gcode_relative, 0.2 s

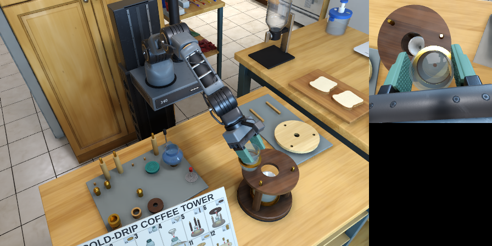R 769 -15 1132, 61 21 -77, 32 -95 0, 57. Base. Camera 1201 -455 1837, -65 32 -69, 50 86 -7

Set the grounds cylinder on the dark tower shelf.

G91 G1 X18.9 Y35.5 Z4.2 A0.0 B0.0 C0.0 S47.0
